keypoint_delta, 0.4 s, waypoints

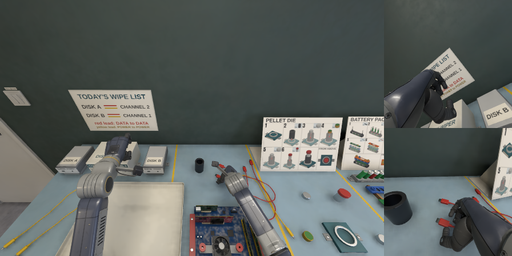R 153 672 447, -34 90 25, 60 0 80, 16, tips 17 25 107, 17 69 107, 6 44 74, -10 40 66, -22 39 59. L -267 443 440, -5 74 67, 6 67 -74, 15, tips 17 -25 106, 17 -68 107, 6 -43 75, -10 -40 66, -21 -39 60. Base. Head 0 37. Camera 682, 0 61 79, 100 0 0

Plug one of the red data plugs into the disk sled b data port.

R494517505502499504497499496t500500500i500501500m500500500r500499500l500500500 L500500500500503496500497503t500500500i500500500m500500500r500500501l501500500 B500500500
